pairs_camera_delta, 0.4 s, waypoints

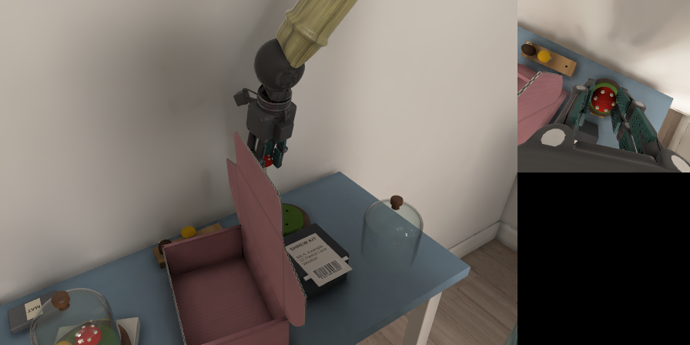R 11 -28 872, -10 67 73, 79 -39 47, 37. Base. Camera 654, -5 -83 -56

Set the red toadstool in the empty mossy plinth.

position x=+11 y=+45 z=+25 rotation rx=+0.0 ry=+0.2 rz=+0.0 grip=-3 | base forward=+0 left=+0 turn_left=-0.1
